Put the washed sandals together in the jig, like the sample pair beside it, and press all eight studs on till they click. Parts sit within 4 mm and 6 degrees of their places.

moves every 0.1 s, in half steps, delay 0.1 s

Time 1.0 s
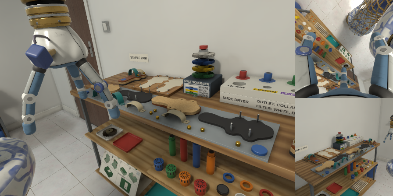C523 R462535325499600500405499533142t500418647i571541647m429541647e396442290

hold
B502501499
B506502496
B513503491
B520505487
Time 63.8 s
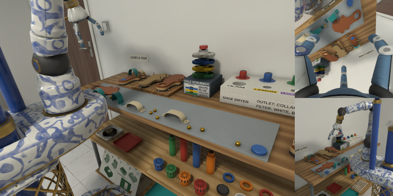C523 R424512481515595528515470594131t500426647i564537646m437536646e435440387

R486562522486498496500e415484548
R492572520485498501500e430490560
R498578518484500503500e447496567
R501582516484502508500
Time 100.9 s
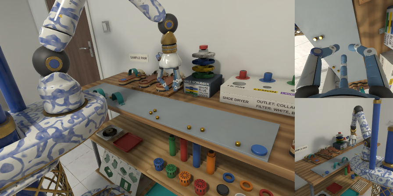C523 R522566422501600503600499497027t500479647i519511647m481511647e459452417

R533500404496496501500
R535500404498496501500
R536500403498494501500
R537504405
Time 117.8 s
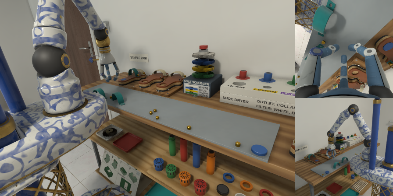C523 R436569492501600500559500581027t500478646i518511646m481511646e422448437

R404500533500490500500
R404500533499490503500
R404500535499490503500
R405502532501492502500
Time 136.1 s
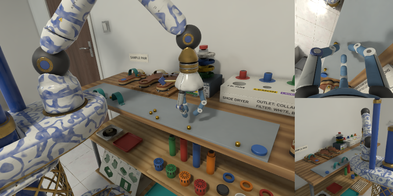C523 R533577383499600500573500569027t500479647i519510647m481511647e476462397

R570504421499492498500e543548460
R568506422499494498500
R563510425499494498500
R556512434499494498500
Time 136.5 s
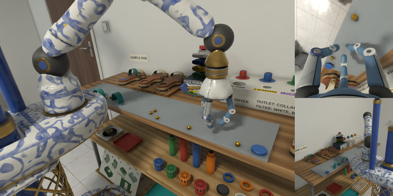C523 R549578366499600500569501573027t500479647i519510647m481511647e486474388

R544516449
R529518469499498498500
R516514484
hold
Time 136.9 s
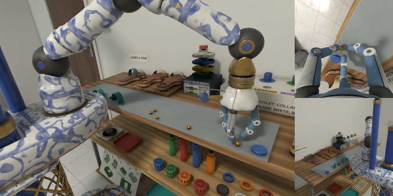C523 R557582356499600500567500574027t500479647i519510647m481511647e490483382

R500502500
hold
hold
R500508500
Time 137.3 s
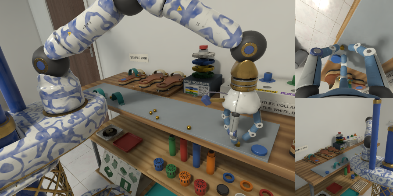C523 R557582356500600500567500574027t500479647i519510647m481511647e490483382

R501520502
R501522502
R500518500
R499510498
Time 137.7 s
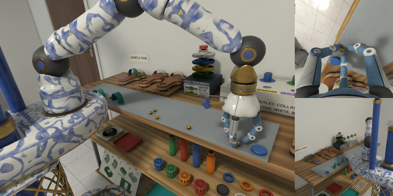C523 R558586356500600500567500574027t500479647i519510647m481511647e491484382

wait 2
Ri500501500
Rt500501500i499500500m501500500
Rt500505500i495498500m505497500
hold
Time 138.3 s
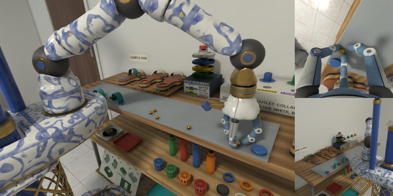C523 R558587356500600500567500574026t500479647i518511647m482511647e492485382

Rt500505500i495497500m505497500
Rt500505500i495497500m505497500
Rt500502499i497498498m503498498
Rt500502499i497498498m504498498
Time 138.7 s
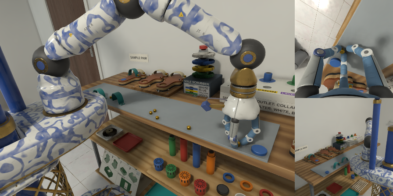C523 R558587355500600500567500574013t500485647i512507647m487508647e492485382

Rt500504498i497498498m505497497
Rm504497499
Rm503496499
hold
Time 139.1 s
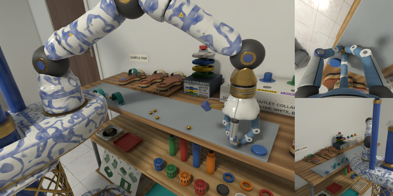C523 R558587356500600500567500574010t500486646i509505645m489508647e492485382

hold
hold
hold
R497488503
R491476510
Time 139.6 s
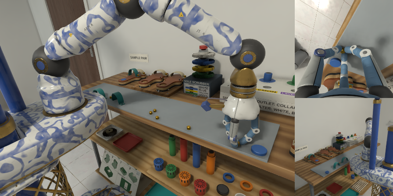C523 R557586356500600500567500574010t500486646i509505645m489508647e491484382

R472474524500498500500
R454478543500496500500t500503499m502495498
R435484558500494500500
R427488565500494500500
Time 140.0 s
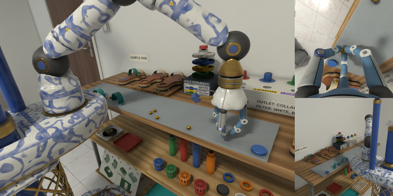C523 R548581364501600500565500576010t500485647i509505645m488507647e485472388

R424490568501494502500
R425494570501494502500
R425494572501494502500
R425494572501492502500
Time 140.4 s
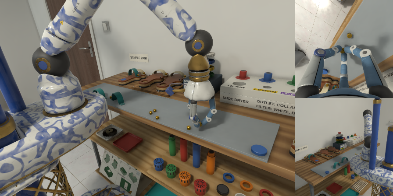C523 R531580380501600500561500579010t500485647i509505645m488507647e474460395

R426494574501492502500
R429494575501494502500
R431494577501494502500
R434494578501494502500
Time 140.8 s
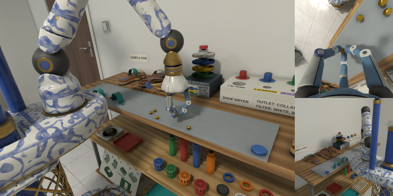C523 R515579396501600500557500582010t500485647i509505645m488507647e464452402

R434494578501492502500
R436494579501492502500
R440492584501492502500
R443492587501492502500
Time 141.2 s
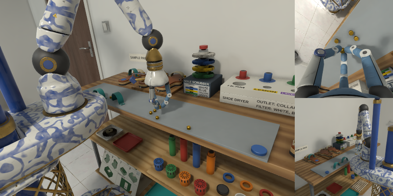C523 R500577414500600499552500585010t500485647i509505645m488507647e455447409

R446494588501492502500
R450494589501492502500
R456492593501492502500
R463492595501490502500
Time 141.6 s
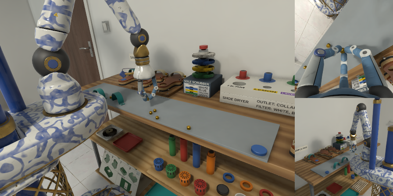C523 R491576431500600499547501588010t500485647i509505645m488507647e449446415

R473492600503490501500
R482492601503490501500
R496492601502490499500
R509492600500490500500
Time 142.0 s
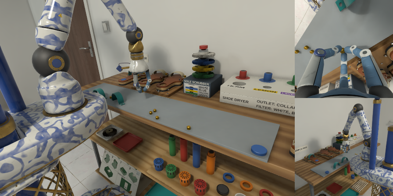C523 R486574456500600499540501592010t500485647i509505645m488507647e446448425

R526492599501490502500e513528550
R541492594503492501500
R553494587502492499500
R561494580502492499500
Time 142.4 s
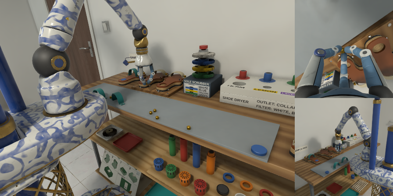C523 R494572477499600499533502594010t500485647i509505645m488507647e451455436

R566494577502492499500
R570494575502492499500
R570494575502492499500
R570494575501492497500
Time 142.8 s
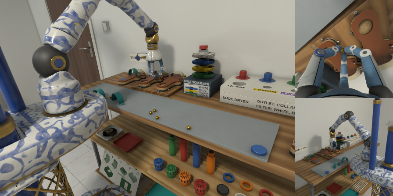C523 R508571494499600499527502596010t500485647i509505645m488507647e460467445

R570494573501492497500
R567498572502492499500
R563502565502494499500
R553506556501494497500
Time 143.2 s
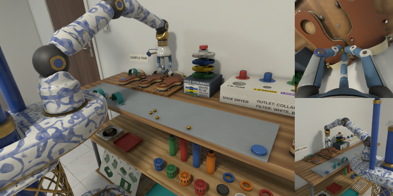C523 R523570510499600498522502598010t500485647i509505645m488507647e469487454

R536512538
R522516522
R512510511
R505502502502498499500
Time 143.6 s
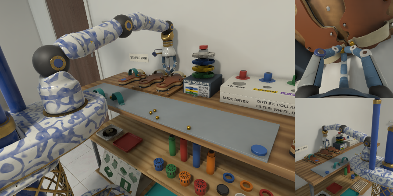C523 R528573516500600499520502598010t500485647i509505645m488507647e473503458

hold
R500498500502500499500
hold
R500500500
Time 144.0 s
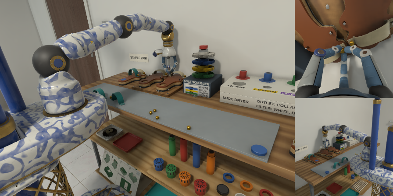C523 R528573516500600500519500598010t500485647i509505645m488507647e473502458

hold
R502502499503500503500
R502504499506500506500
R504508499506500506500
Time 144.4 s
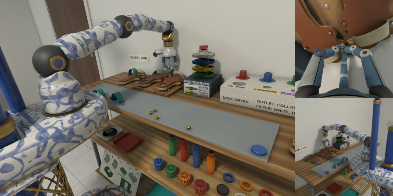C523 R529573516498600502519499598010t500485647i509505645m488507647e474502457

R502510499504500507500
R500508500506500506500
R502506499509500508500
R503502497510500511500
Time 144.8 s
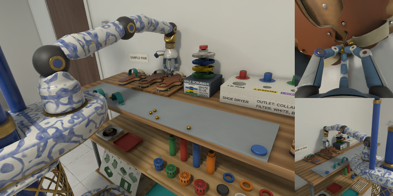C523 R529575516492599507520495598010t500485647i509505645m488507647e476504455

R503502497511500513500
R503502497510500511500
R501500497509500508500
R502500499506500504500
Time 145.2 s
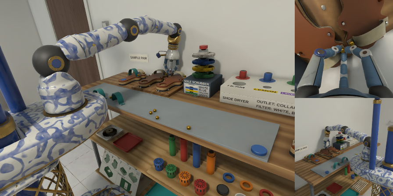C523 R529576516484598514520489597009t500485647i509505645m488506647e479506452

hold
hold
Rm502498499
Rt500501500m501499500
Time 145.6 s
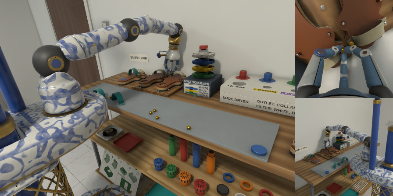C523 R529576516483597515520488597009t500485647i509505645m488507647e480506452

Rt500499500m499500500
Rt500498500i501501500m499500500
Rt500498500i502501500m498501500
Rt500497500i503502500m497501500
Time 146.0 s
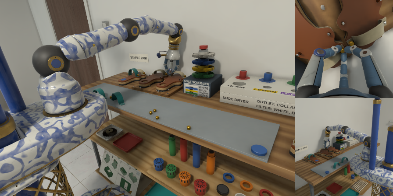C523 R529576516483597515520488597012t500484647i509506645m487507647e480506452

Rt500495500i504502500m497502500
Rt500495500
Rt500495501
hold
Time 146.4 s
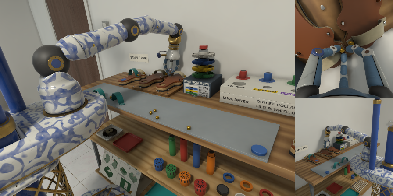C523 R529576516484597515520488597018t500481646i513507645m484509647e480506452

Rt500496501
hold
hold
hold
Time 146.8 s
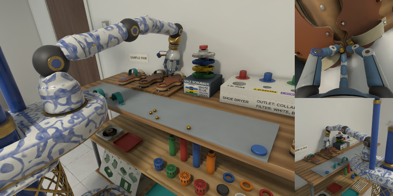C523 R529575516484597515520488597020t500480646i513508645m484509647e480506452

hold
R500490500t500503501i499500502m505497500
R500480500499500498500
R499484503496500495500t500505500i498499501m505497499
R499492503494500494500t500506500i497498501m506497500
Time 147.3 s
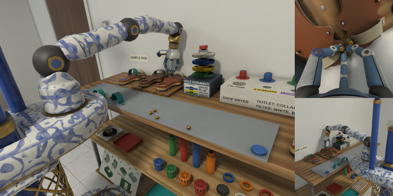C523 R529573516485598515520489597015t500482647i513508646m488507647e479505452

R499498503493500492500t500506500i496497500m505497500
R501500502492500490500t500505500i496497500m505497500
R499498503492500490500t500506500i495497500m505497500
R499500503493502492500t500505500i495497500
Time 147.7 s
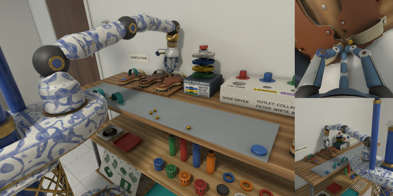C523 R529573517491599509520493598003t500489647i509505647m493504647e476503455

R498500501493502492500t500506500i495497500
R499498503493500492500t500504498i495497497m506497497
R499498503491500492500t500506497i493496496m507496496
R501500502493502492500
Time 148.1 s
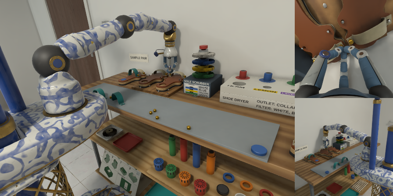C523 R529573517497600504520497598000t500492648i507504648m494504648e474503457

R500504500496500495500m507496496
R497510499497500499500
R499520498
R499530498t500512494i485491491m515491490
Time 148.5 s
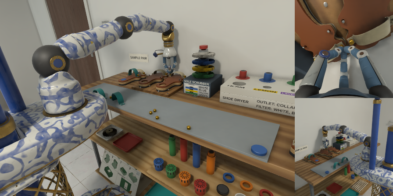C523 R529574517500600500521500598000t500493647i507504648m494504648e473503458

R499540498500500500500t500526483i467481471m532481470
R500546500t500535469i457475447m542475446
R501546502t500536468i457474443m545472440
Rt500534470i458474446m544472443
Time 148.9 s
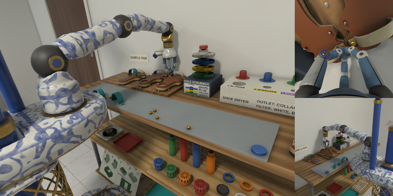C523 R529574516502600501521499598000t500497644i505504647m495505647e473502457

Rt500532474i458474449m543472447
R499540504t500532473i458474447m543472445
R500528506m544472444
R500514506t500533472i457473445m544471442
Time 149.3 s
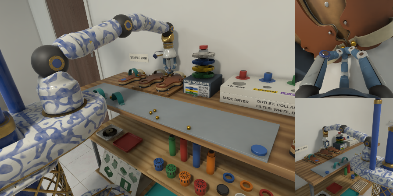C523 R529575516501600501521499598000t500498643i505505647m496505647e473502457

R501500508t500534471i457473444m544472441
R501490508t500534471i457474445m544472442
R499488504t500532473i458475449m541474448
Rt500533472i458475448m542473447
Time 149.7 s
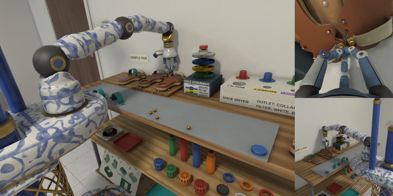C523 R529573517501600500521500598000t500497644i505504647m496505647e473503458

Rt500533471i458474446m542473445
Rt500534470i457474445m542473444
hold
R499500498503500503500t500524481i466479463m534478462
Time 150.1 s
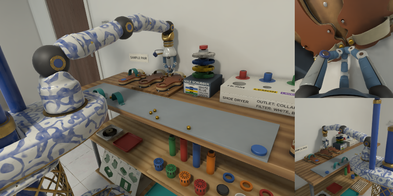C523 R529573517501600500521500598000t500497644i505504647m496505647e473503458

R501500497509498508500t500502495i489493488m510492488
R502500495513498514500t500484502i510505499m489504499
R502500493517498519500t500483503i512507501m487507501
R502502493520498521500t500486503
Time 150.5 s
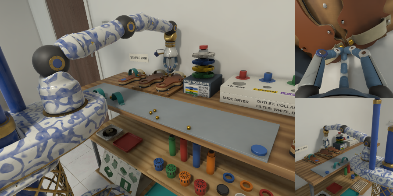C523 R529573516492599508520494598005t500489644i509505644m492505645e475502455

R502500493522500522500t500495501m493504501
R502500493520500523500
R502500495517500519500m499500500
R501504497513502514500
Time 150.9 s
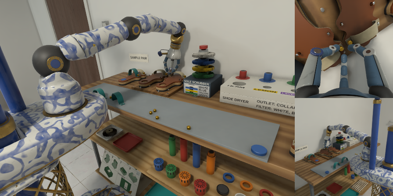C523 R529573516475594524522481596025t500480646i517511647m482511647e483506448

R499508498510502509500
R499514498i499499500m501499500
R499516498t500501500
R500512500
